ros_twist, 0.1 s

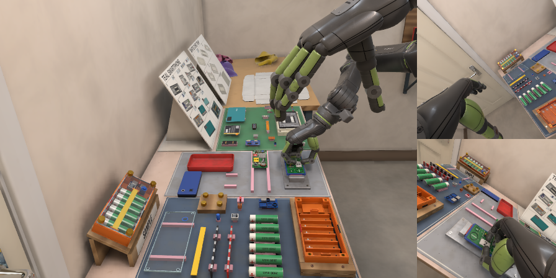R 394 -190 863, 8 16 -98, 99 7 10, 3, tips 17 34 105, 18 60 108, 6 43 71, -10 40 63, -21 40 57. L 419 274 1214, 0 0 -100, -100 0 0, 96, tips 15 12 123, 21 -106 124, 4 -106 125, -13 -107 122, -28 -104 102. Base. Camera 507 700 1368, 14 -90 -42, -99 -12 -7

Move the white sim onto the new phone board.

right_twist: {linear: {x: 0.000, y: 0.000, z: 0.000}, angular: {x: 0.00, y: 0.00, z: 0.00}}
right_gripper: {position: 0.008}
right_thumb: {thumb_x: 0.000, thumb_y: 0.000, thumb_z: 0.000}
right_index: {index_x: 0.000, index_y: 0.000, index_z: 0.000}
right_middle: {middle_x: 0.000, middle_y: 0.000, middle_z: 0.000}
right_ring: {ring_x: 0.000, ring_y: 0.000, ring_z: 0.000}
right_little: {little_x: 0.000, little_y: 0.000, little_z: 0.000}
left_twist: {linear: {x: 0.000, y: 0.000, z: 0.000}, angular: {x: 0.00, y: 0.00, z: 0.00}}
left_gripper: {position: 0.096}
left_thumb: {thumb_x: 0.000, thumb_y: 0.000, thumb_z: 0.000}
left_index: {index_x: 0.000, index_y: 0.000, index_z: 0.000}
left_middle: {middle_x: 0.000, middle_y: 0.000, middle_z: 0.000}
left_ring: {ring_x: 0.000, ring_y: 0.000, ring_z: 0.000}
left_little: {little_x: 0.000, little_y: 0.000, little_z: 0.000}
cmd_vel: {linear: {x: 0.000, y: 0.000}, angular: {z: 0.00}}
